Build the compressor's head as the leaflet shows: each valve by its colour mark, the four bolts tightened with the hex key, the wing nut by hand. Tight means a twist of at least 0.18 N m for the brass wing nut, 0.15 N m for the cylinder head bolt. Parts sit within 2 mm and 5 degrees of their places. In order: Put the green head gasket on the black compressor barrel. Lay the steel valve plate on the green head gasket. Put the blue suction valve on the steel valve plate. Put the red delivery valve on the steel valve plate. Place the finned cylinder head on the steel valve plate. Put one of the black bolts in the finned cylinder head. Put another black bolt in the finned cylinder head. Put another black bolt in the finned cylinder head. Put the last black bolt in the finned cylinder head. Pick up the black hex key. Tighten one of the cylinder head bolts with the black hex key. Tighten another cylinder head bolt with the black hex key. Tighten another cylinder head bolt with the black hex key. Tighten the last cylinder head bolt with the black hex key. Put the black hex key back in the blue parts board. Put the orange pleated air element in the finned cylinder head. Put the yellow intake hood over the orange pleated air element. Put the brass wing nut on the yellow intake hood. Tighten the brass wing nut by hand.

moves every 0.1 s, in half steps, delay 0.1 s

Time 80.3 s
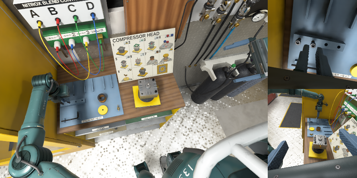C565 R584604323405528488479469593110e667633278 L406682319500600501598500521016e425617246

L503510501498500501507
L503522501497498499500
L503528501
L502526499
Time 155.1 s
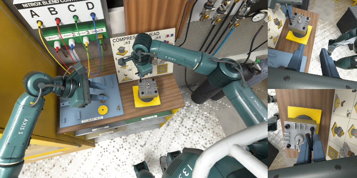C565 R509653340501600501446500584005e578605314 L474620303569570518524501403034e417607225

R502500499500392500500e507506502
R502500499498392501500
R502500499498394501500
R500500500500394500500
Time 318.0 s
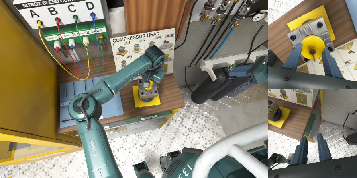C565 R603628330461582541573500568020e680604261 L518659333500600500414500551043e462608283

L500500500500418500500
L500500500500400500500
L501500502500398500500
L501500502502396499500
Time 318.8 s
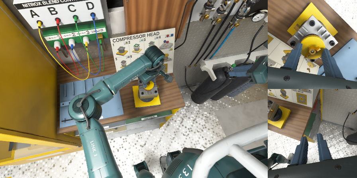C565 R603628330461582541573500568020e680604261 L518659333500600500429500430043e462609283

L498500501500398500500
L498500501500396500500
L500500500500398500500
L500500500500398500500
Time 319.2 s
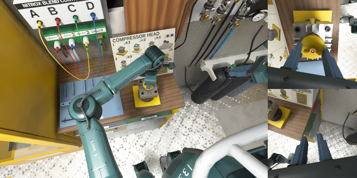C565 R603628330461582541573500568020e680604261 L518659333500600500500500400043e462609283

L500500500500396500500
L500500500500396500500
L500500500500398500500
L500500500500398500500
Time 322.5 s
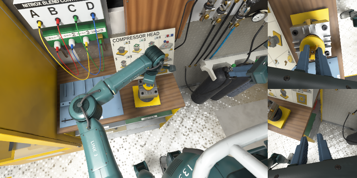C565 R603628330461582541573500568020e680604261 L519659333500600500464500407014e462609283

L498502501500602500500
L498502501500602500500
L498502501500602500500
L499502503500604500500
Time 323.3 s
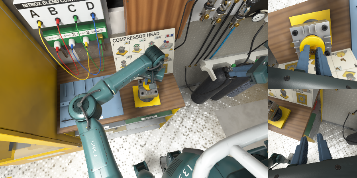C565 R603628330461582541573500568020e680604261 L518659333500600500407500536014e462608283

hold
hold
hold
L501502502500500500529
hold
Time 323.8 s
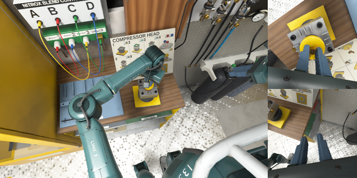C565 R603628330461582541573500568020e680604261 L518659333500600500414500551014e462608284

hold
hold
hold
hold
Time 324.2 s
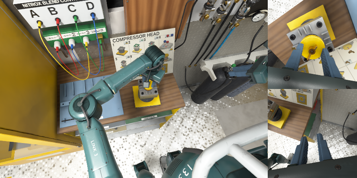C565 R603628330461582541573500568020e680604261 L518659333500600500414500551043e462608284

L500500500500474500500
L500500500502430499500
L500500500502400499500
L500500500500390500500
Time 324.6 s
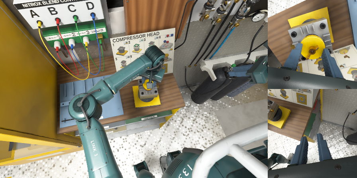C565 R603628330461582541573500568020e680604261 L518659333500600500404500528043e462608283

L500500500500388500500
L500500500500390500500
L500500500500390500500
L500500500500390500500
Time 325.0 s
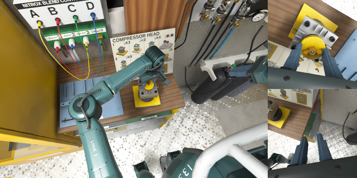C565 R603628330461582541573500568020e680604261 L518659333500600500415500447043e462609283

L500500500500388500500
L500500500502390499500
L500500500502390499500
L498498501500388500500
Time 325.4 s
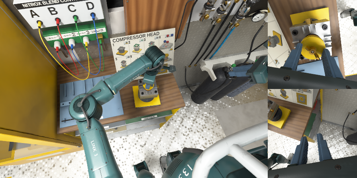C565 R603628330461582541573500568020e680604261 L518659333500600500483500401043e462609283

L498500501500390500500
L500500500500390500500
L500500500500390500500
L502500499500390500500
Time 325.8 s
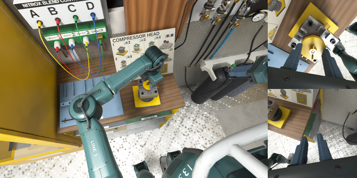C565 R603628330461582541573500568020e680604261 L518659333500600500563500423043e462610283

L500500500500388500500
L500500500500388500500
L500500500500388500500
L500500500500390500500
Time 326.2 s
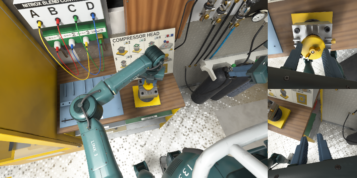C565 R603628330461582541573500568020e680604261 L518659333500600500600500496043e462610284

L500500500500390500500
L500500500500388500500e499512498
L500500500500388500500
L502500499500390500500
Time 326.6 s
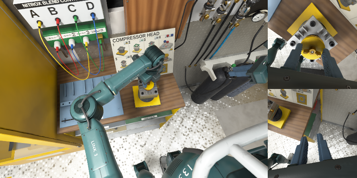C565 R603628330461582541573500568020e680603260 L518659333500600500569500573043e462612283

L502502499500390500500
L500500500500390500500
L500500500500414500500
L500500500500460500500
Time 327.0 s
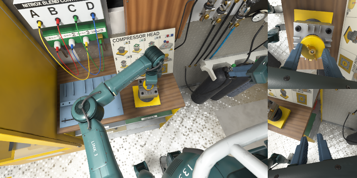C565 R603628330461582541573500568020e680603260 L518659333500600500491500600043e462613283

hold
hold
L500500500500500500460
L500500500500500500460
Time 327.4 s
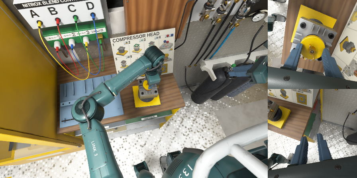C565 R603628330461582541573500568020e680603260 L518659333500600500473500596043e463613283

L500500500500500500461
hold
hold
hold
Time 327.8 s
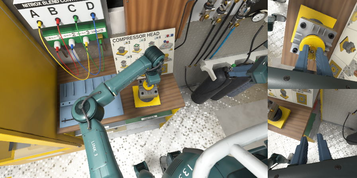C565 R603628330461582541573500568020e680603260 L518659333500600500473500596015e463613283

hold
hold
L500500500500508500500
L500500500500548500500
L500500500500588500500
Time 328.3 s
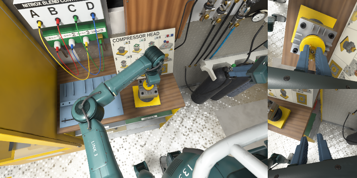C565 R603628330461582541573500568020e680603260 L518659333500600500476500597014e463613283

L498500501500606500500
L498500501500610500500
L498500501501610502500
L498500501501610502500
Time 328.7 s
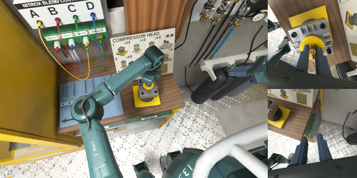C565 R603628330461582541573500568020e680603260 L518659333500600500549500587014e462612283

L498500501500610500500
L498500501500612500500
L498500501500610500500
L498500501500610500500
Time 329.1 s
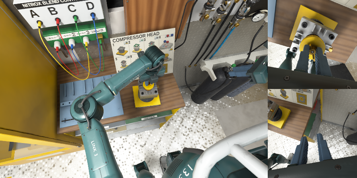C565 R603628330461582541573500568020e680603260 L518659333500600500598500521014e462611283

L498500501500610500500
L498500501500610500500
L498500501500612500500
L498500501502612499500
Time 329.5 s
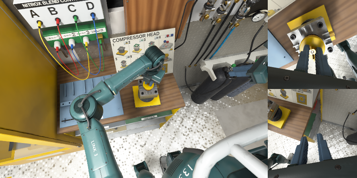C565 R603628330461582541573500568020e680603260 L518659333500600500581500441014e462610283

L498500501502612499500
L498500501500610500500
L498500501501610502500
L498500501501610502500
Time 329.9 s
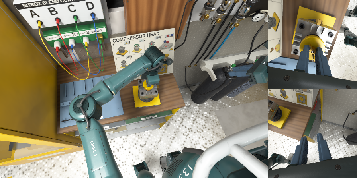C565 R603628330461582541573500568020e680603260 L518659333501600500509500400014e462610283

L500500500500610500500
L500500500500610500500
L500500500500612500500
L500500500500612500500
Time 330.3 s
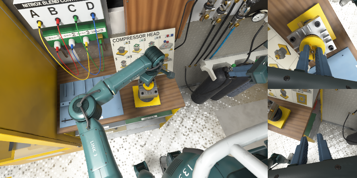C565 R603628330461582541573500568020e680603260 L518659333500600500432500427014e462609283

L500500500500610500500
L500500500500610500500
L500500500500612500500
L500500500500604500500
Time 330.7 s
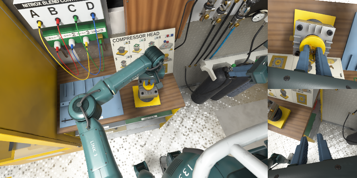C565 R603628330461582541573500568020e680603260 L518659333501600500400501503014e462608283

L500500500500564500500
hold
hold
hold
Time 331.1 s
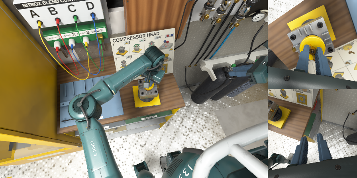C565 R603628330461582541573500568020e680603260 L518659333500600500414501551014e462608283

L500500500500500500529
hold
hold
hold
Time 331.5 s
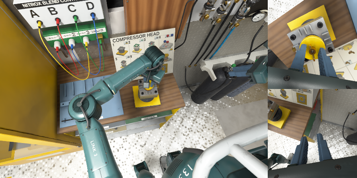C565 R603628330461582541573500568020e680603260 L518659333500600500414501551031e462608283

hold
hold
L500500500500476500500
L500500500500436500500
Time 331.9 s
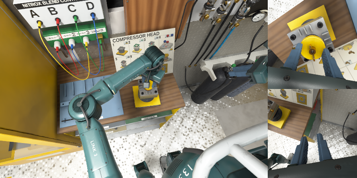C565 R603628330461582541573500568020e680603260 L518659333500600500412501548043e462608283

L500500500500408500500
L500500500500398500500
L500500500500398500500
L500500500500398500500
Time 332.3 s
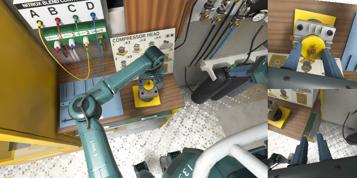C565 R603628330461582541573500568020e680603260 L518659333500600500402500481043e462608283

L500500500500398500500
L498500501500400500500
L498500501500398500500
L500500500500398500500
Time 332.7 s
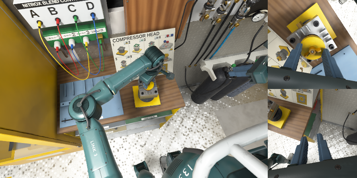C565 R603628330461582541573500568020e680603260 L518659333500600500443500418043e462609283

L500500500500398500500
L500500500500398500500
L500500500500398500500
L500500500500398500500
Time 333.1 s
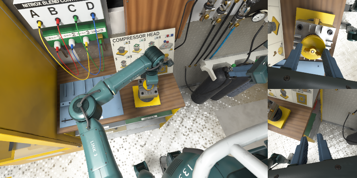C565 R603628330461582541573500568020e680603260 L518659333500600500517500402043e462609283

L500500500500398500500
L500500500500398500500
L500500500500398500500
L500500500500398500500
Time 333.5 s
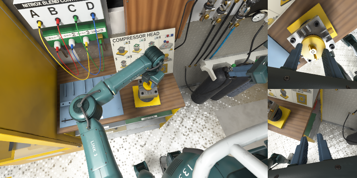C565 R603628330461582541573500568020e680603260 L518659333500600500582500443043e462610283

L500500500500398500500
L500500500500400500500
L500500500500422500500
L500500500500464500500
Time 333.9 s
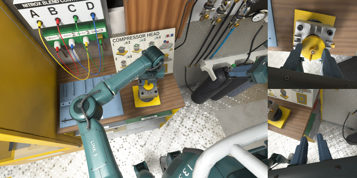C565 R603628330461582541573500568020e680603260 L518659333500600500599500514043e462611283

hold
hold
L500500500500500500460
L500500500500500500460
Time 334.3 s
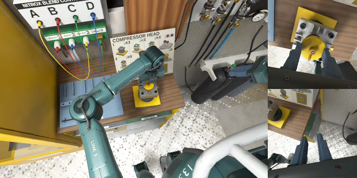C565 R603628330461582541573500568020e680603260 L518659333500600500597500523043e462611283

L500500500500500500460
hold
hold
hold
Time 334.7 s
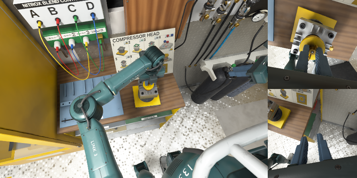C565 R603628330461582541573500568020e680603260 L518659333500600500597500523015e462611283

hold
hold
L500500500501506502500
L500500500501544502500
L500500500500582500500
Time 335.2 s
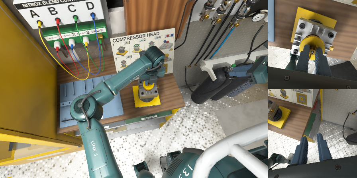C565 R603628330461582541573500568020e680603260 L518659333500600500599500517014e462611283

L498500501500598500500
L498500501500602500500
L498500501500602500500
L498500501500602500500
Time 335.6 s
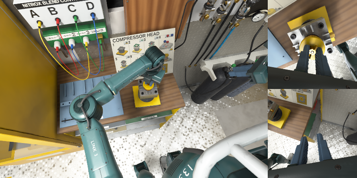C565 R603628330461582541573500568020e680603260 L518659333500600500584500445014e462610283

L498500501500602500500
L498500501500602500500
L498502501500602500500
L498502501501602502500
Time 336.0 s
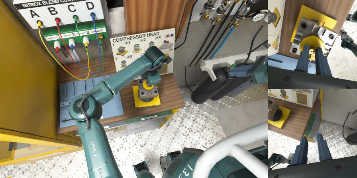C565 R603628330461582541573500568020e680603260 L519659333500600500521500402014e462609283

L498502501501602502500
L498502501500602500500
L498502501500602500500
L498502501500600500500
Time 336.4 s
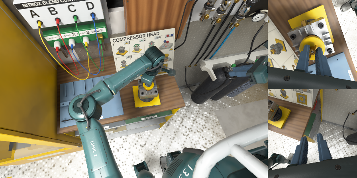C565 R603628330461582541573500568020e680603260 L519659333501600500446500416014e462609283

L498502501500602500500
L498502501500602500500
L498502501500602500500
L500502500500602500500
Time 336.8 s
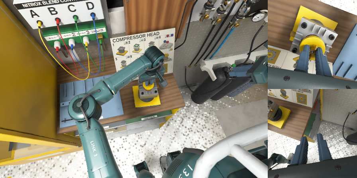C565 R603628330461582541573500568020e680603260 L518659333501600500402501478014e462608283

L500502500500602500500
L500502500500596500500
L500502500500560500500
L500502500500520500500
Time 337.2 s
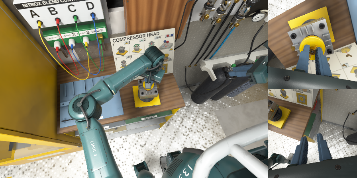C565 R603628330461582541573500568020e680603260 L518659333500600499412501547014e462608283

hold
hold
L500502500500500500529
hold
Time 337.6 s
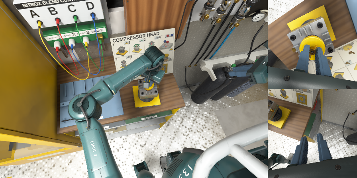C565 R603628330461582541573500568020e680603260 L518659333500600499414501551014e462608283

hold
hold
hold
hold
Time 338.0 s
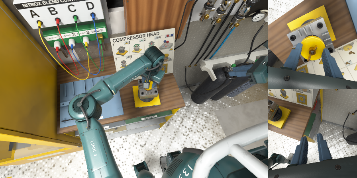C565 R603628330461582541573500568020e680603260 L518660333500600499414501551043e462608283

L501500502500478500500
L501500502500438500500
L500500500500410500500
L500500500500402500500
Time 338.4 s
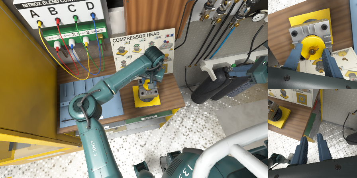C565 R603628330461582541573500568020e680603260 L518660333500600500402501522043e462608283

L500500500500402500500
L500500500500402500500
L500498500500402500500
L500498500500402500500
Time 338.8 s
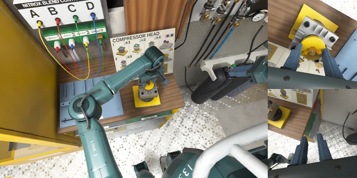C565 R603628330461582541573500568020e680603260 L518660333501600500414500449043e462609283

L500500500500402500500
L500500500500402500500
L498500501500402500500
L498500501500402500500
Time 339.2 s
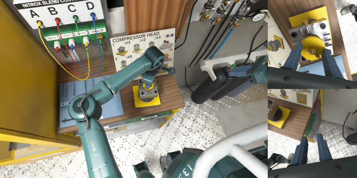C565 R603628330461582541573500568020e680603260 L518659333500600500472500404043e462609283

L500500500500402500500
L500500500500402500500
L500500500500424500500
L500500500500464500500
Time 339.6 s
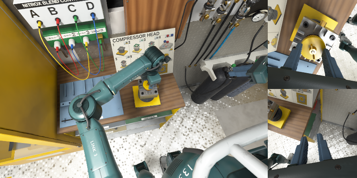C565 R603628330461582541573500568020e680603260 L518659333500600500543500410043e462609283

hold
hold
L500500500500502500460
L500500500500500500460
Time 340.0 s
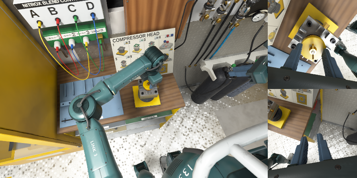C565 R603628330461582541573500568020e680603260 L518659333500600500551500414043e462610283

L500500500500500500461
hold
hold
hold
